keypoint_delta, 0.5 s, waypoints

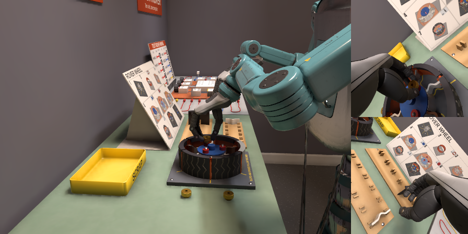R 206 278 1246, 0 100 0, -98 0 -21, 24, tips 15 27 124, 24 66 125, 6 66 125. L 87 307 859, 0 100 1, 99 0 -11, 16, tips 14 -31 124, 24 -62 125, 6 -63 125. Base. Camera 387, -1 27 96, 100 2 0

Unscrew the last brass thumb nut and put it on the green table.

R500500500504501501495501499t500500500i500500500m500500500 L500499501484500506515500490t502480493i498511496m500509496 B500500500
